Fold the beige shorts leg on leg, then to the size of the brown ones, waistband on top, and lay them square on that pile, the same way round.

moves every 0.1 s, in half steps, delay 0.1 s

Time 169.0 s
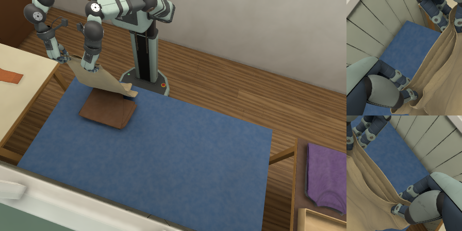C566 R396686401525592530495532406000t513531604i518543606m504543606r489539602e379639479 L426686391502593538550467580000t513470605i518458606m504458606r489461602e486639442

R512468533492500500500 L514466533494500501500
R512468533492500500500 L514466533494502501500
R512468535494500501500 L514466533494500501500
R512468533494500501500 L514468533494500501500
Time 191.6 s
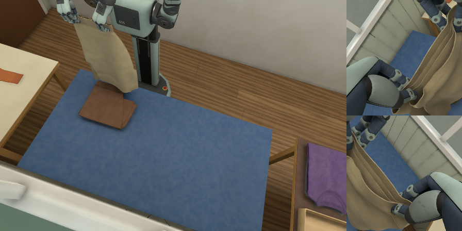C566 R409662432523596514494516401000t513532604i518543606m504543606r489539602e368630505 L439660422499598522551482584000t513469605i518457606m504458606r489461602e514622458

hold
hold
hold
hold
hold
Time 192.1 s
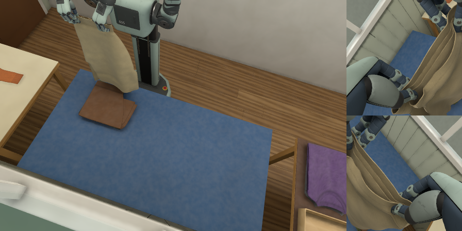C566 R409662432523596514494516401000t513532604i518543606m504543606r489539602e368630505 L439660422499598522551482584000t513469605i518457606m504458606r489461602e514622458

hold
hold
hold
hold
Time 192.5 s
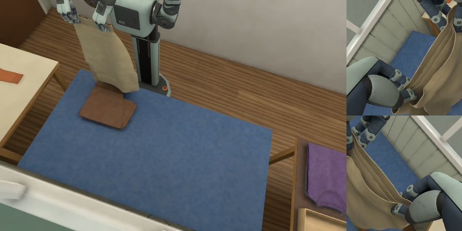C566 R409662432523596514494516401000t513532604i518543606m504543606r489539602e368630505 L439660422499598522551482584000t513469605i518457606m504458606r489461602e514622458

hold
R499506496 L503506496
R500514492 L502514490
R499518485 L501518484
R497518483 L500518482
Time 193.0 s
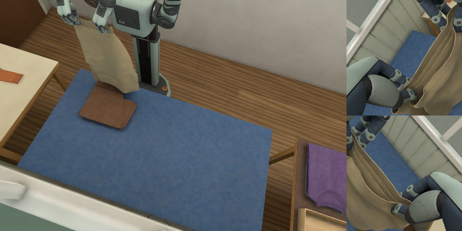C566 R409664431523596514494516401000t513532604i518543606m504543606r489539602e367630504 L439662421499598522551482584000t513469605i518457606m504458606r489461602e514622457

R494518480 L498516479
R494516480 L496514477e490508478
R492514478 L495514475e486510477
R491514474 L495514473e484508478
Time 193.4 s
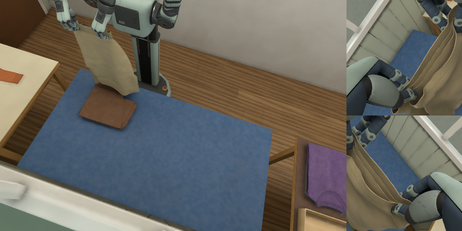C566 R408668426523596514494516401000t513532604i518543606m504543606r489539602e366631501 L438666416499598522551481584000t513469605i518457606m504458606r489461602e514623453

R490512469 L494512470
R490508467502500500500 L494510468
R490508467 L492508466500500498500
R490506467502500500500 L493506464
